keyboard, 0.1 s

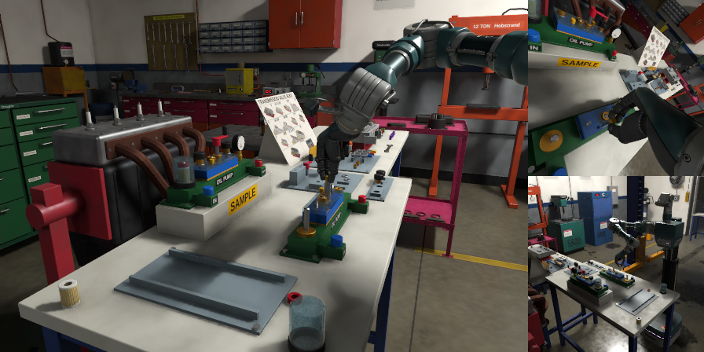R 144 245 828, 0 100 4, -27 -4 96, 6, tips 15 35 124, 23 56 125, 6 56 125, -10 42 59, -21 40 54. Base. Camera 392, 0 28 96, 100 1 0

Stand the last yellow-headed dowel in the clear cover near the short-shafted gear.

> f2 x6
